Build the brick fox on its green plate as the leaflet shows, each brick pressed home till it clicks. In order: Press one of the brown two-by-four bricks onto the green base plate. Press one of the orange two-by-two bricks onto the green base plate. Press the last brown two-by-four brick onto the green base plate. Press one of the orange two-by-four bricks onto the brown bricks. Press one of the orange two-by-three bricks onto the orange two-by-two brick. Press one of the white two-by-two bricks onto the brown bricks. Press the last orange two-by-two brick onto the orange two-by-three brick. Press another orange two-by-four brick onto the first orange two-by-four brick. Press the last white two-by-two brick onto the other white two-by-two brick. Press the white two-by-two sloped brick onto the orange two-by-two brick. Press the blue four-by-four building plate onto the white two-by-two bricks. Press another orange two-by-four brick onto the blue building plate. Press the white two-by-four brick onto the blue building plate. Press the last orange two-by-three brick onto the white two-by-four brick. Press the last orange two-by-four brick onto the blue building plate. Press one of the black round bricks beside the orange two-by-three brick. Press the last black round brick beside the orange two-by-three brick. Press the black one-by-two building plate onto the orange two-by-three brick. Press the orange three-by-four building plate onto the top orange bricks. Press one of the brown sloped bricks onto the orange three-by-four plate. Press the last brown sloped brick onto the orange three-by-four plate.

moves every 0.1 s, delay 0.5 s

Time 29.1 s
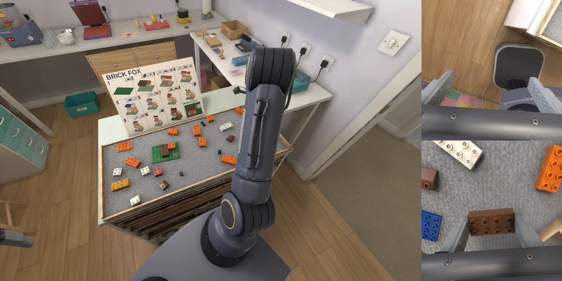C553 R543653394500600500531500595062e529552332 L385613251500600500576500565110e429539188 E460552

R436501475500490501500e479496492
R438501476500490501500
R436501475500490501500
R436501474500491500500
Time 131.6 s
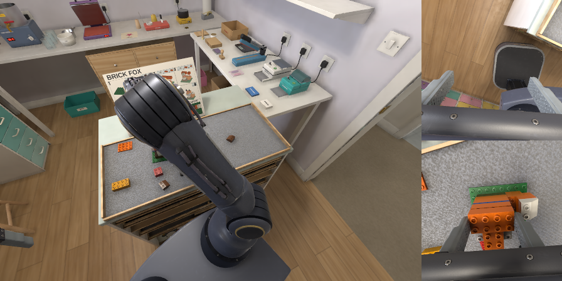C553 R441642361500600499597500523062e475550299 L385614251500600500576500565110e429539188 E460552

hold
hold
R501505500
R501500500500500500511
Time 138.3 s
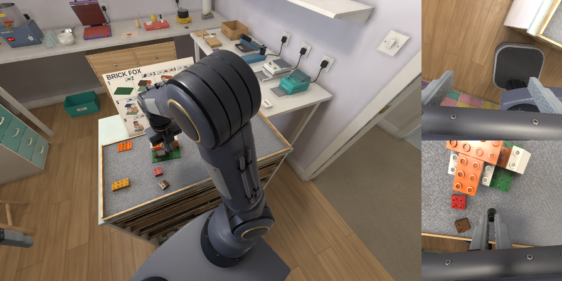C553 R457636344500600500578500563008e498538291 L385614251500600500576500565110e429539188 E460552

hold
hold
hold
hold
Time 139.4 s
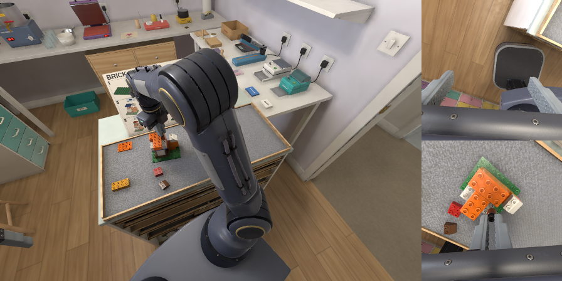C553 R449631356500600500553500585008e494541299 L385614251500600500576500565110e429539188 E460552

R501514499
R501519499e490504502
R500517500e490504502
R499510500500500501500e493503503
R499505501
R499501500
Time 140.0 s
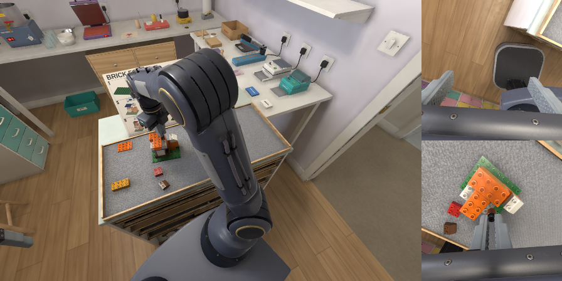C553 R449632355500600500553500585008e494541299 L385614251500600500576500565110e429539188 E460552

R500500499
R501500499
R502501500
hold
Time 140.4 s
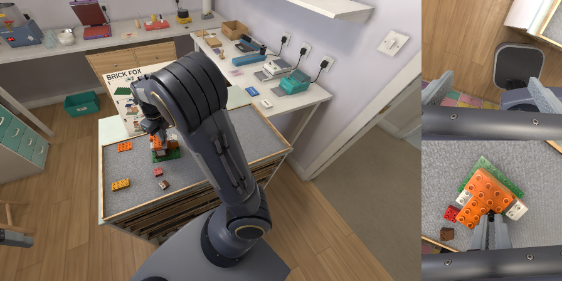C553 R449639355500600500553500585008e490542300 L385614251500600500576500565110e429539188 E460552

R501503500
R501504500
R501505500
R501504499
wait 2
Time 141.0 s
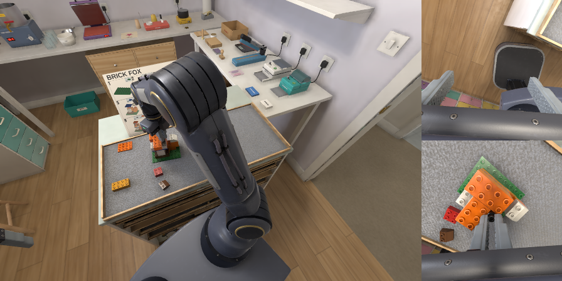C553 R449639356500600500552500585008e490543301 L385614251500600500576500565110e429539188 E460552

R501502499
R501500499499500500504
R501499499
R501499499500500500500
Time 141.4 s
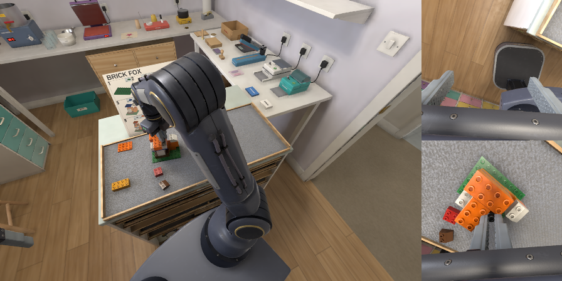C553 R448640356500600500553500585008e489543301 L385614251500600500576500565110e429539189 E460552

hold
R501498500
R502493500
R504487500
R513488499500497500500
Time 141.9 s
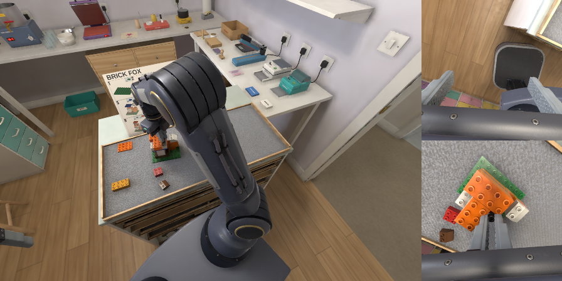C553 R449640356500600500553500585009e490543301 L385614251500600500576500565110e429539188 E460552

R525494500500493500511
R541505500500490500500
R552514501500487500500
R558518500500485500500
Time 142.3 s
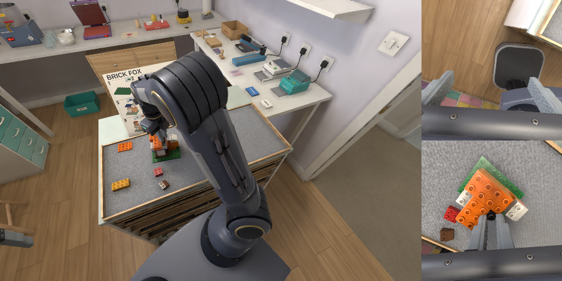C553 R449638356500600500553500585012e490542300 L385614251500600500576500565110e429539188 E460552

R559519500500485500500
R558519499500486500500e531498504
R559519499500485499500
R556518500500486499500
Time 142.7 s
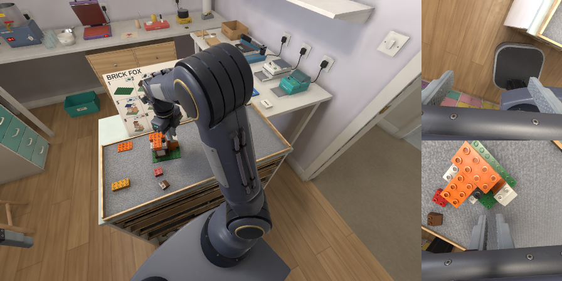C553 R461638356500600500543500590012e499539301 L385614251500600500576500565110e429539188 E460552

R552517500500487500500
R541513500500490500500
R529508499500492499500
R514504499
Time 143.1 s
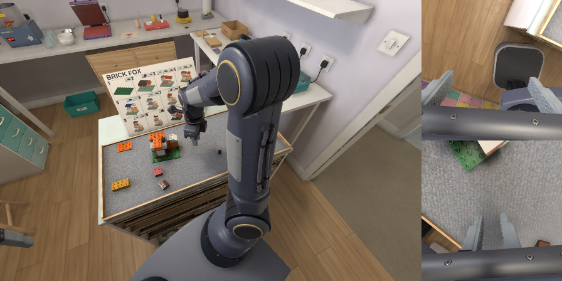C553 R485646356499600500522500597023e514537303 L385614251500600500576500565110e429539188 E460552

R505501499
R501499500501500500500
R500499500
hold
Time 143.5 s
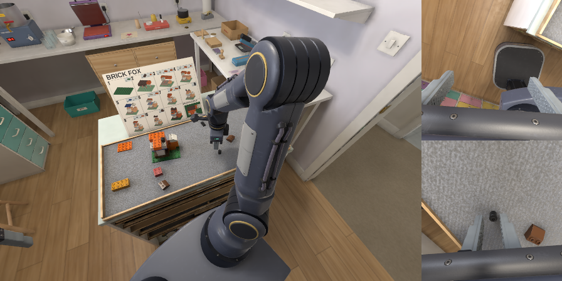C553 R505652356500600499505501600023e524538305 L385613251500600500576500565110e429539188 E460552

R500501499
R500508500
R499516500
R499520500
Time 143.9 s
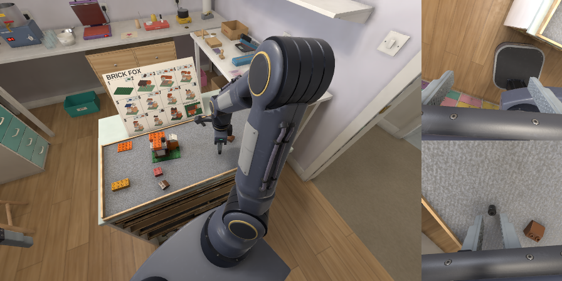C553 R507653356500600500503500600023e526538305 L385613251500600500576500565110e429539188 E460552

R500518499500500500497
R501512499
R501505499
hold
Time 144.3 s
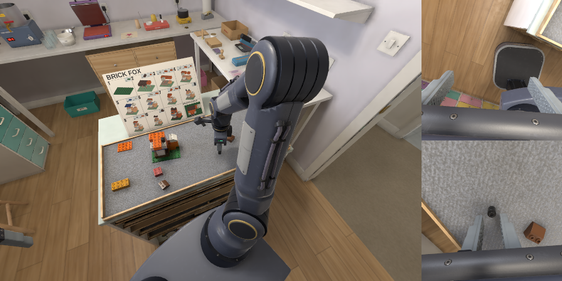C553 R507655356500600500503500600023e524538306 L385613251500600500576500565110e429539188 E460552

R500500499500500500497
hold
R501499500500500500497
hold
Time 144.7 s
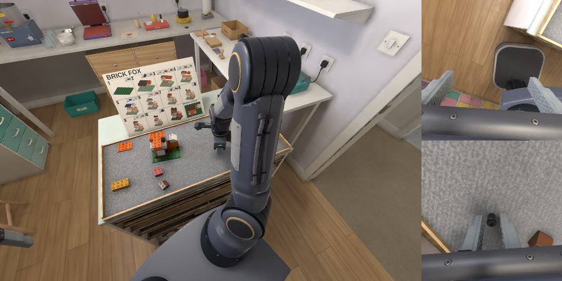C553 R507662356500600500503500600020e518540312 L385613251500600500576500565110e429539188 E460552

R501499499500500500497
R500500499
R500500499500500500497
hold
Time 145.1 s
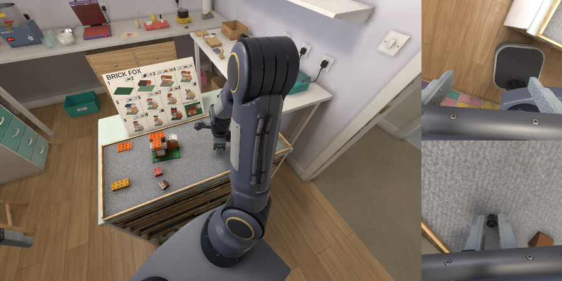C553 R507662356500600500503500600015e518540312 L385613251500600500576500565110e429539188 E460552

R501499498
R501493498
R499485499
R489475499500496501500
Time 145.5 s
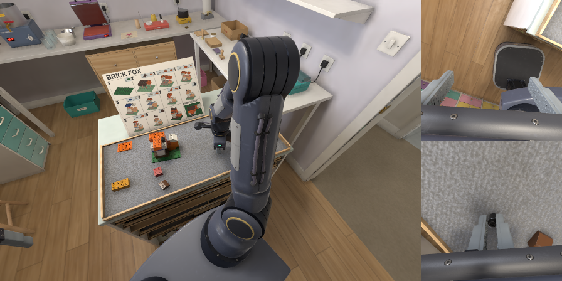C553 R507662357500600500503500600009e518540312 L385613251500600500576500565110e429539188 E460552

R477468498500490501500
R463467497500484500500e504495486
R451468496500479500500e492497491
R443471496500476500500
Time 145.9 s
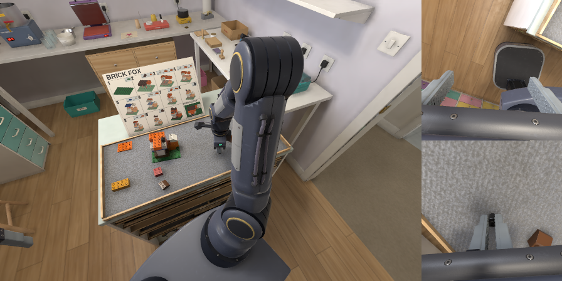C553 R507660356500600500503500600009e519540311 L385613251500600500576500565110e429539188 E460552

R441475496500475500497
R440477496500475500500
R440477496500475500500
R440477495500475500500
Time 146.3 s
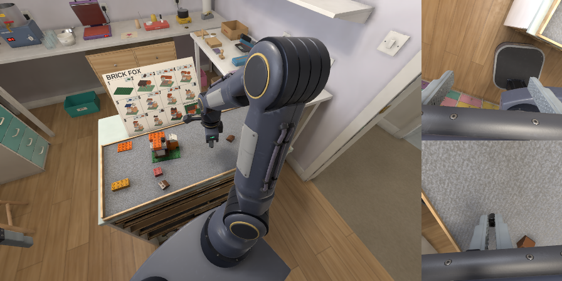C553 R495648356500600500486500599009e524537305 L385613251500600500576500565110e429539188 E460552

R442479495500475501500
R442483496500475501500
R446489496500477501500
R459499497500483501500e469511504
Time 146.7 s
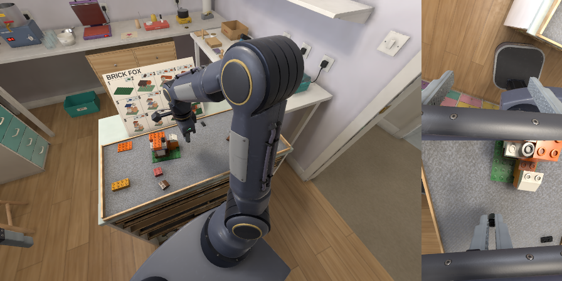C553 R470637354501600500451500587009e515537304 L385614251500600500576500565110e429539188 E460552

R475508498500489501500
R490508499500495500500
hold
hold
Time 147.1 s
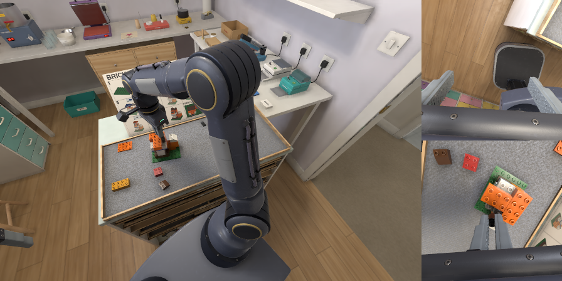C553 R445629352501600500423501564008e502540306 L385614251500600500576500565110e429539188 E460552

hold
R501499500500500501500
R501501500
R502509499
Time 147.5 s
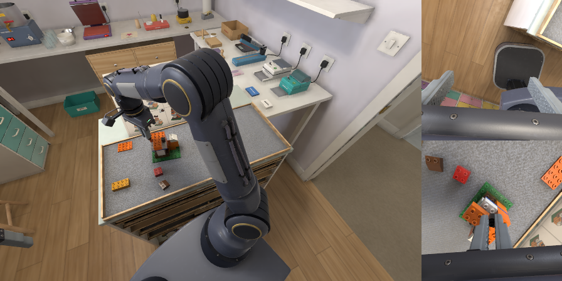C553 R435631352501600500415501552008e493544307 L385614251500600500576500565110e430539188 E460552

R503517499
R503518499
R502514500
R502508501
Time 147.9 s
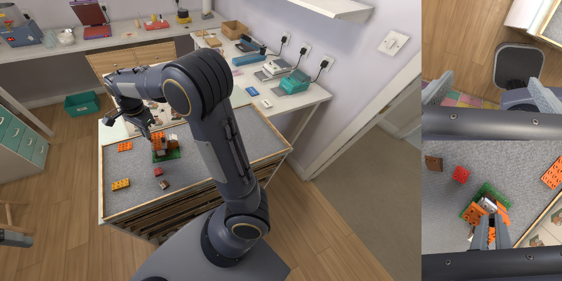C553 R435631352500600500415500552008e493544307 L385614251500600500576500565110e429539188 E460552

R502503502
R501501501
hold
R501500499
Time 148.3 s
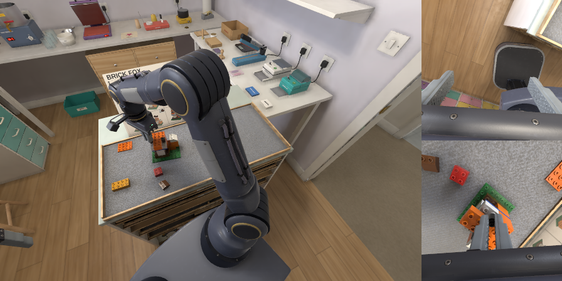C553 R436638352500600500415500552008e492544308 L385614251500600500576500565110e429539188 E460552

R502501499
R502502499
R502504500
R502505500
R502505500
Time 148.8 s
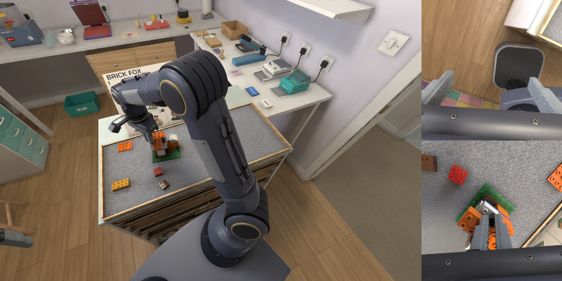C553 R436639352500600500415500552008e491545309 L385614251500600500576500565110e429539188 E460552

hold
R502504499
hold
hold
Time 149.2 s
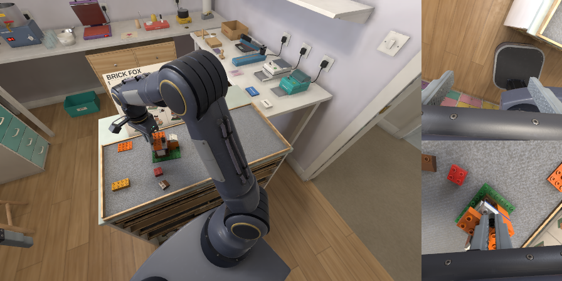C553 R436640352500600500415500552008e491545309 L385614251500600500576500565110e429539188 E460552

R502502499
R502500499500500500504
R502499499
hold
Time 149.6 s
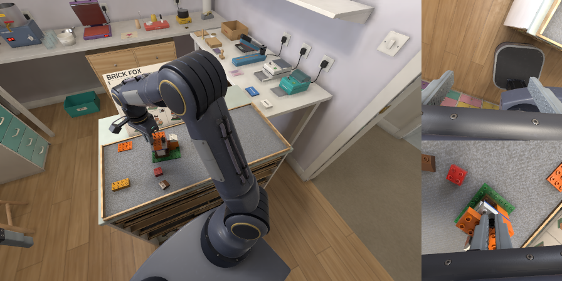C553 R436640352500600500415500552008e491545309 L385614251500600500576500565110e429539188 E460552

hold
R501498500
R501493500
R502486501
R509482507500502500500
R519483517500505500527
